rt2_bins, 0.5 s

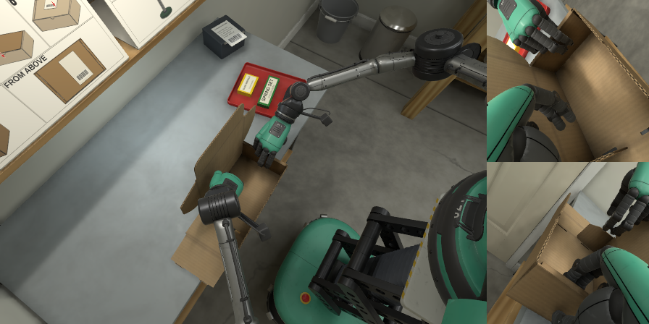R 471 -55 46, 3 22 -98, -3 98 21, 18, tips 15 30 124, 24 63 125, 6 63 125, -9 39 65, -21 39 60. L 498 146 109, 25 21 -95, -11 98 19, 47, tips 15 -15 124, 24 -78 125, 5 -76 125, -10 -42 62, -21 -40 57. Base. Camera 355 321 814, 20 -38 -90, -83 -55 5

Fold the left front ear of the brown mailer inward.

0 128 128 128 128 128 128 205 128 128 128 128 128 128 128 128 128 128 129 129 128 128 128 109 114 135 102 128 188 122 128 128 128 128 128 128 128 128 128 128 129 129 128 127 130 128 128 128
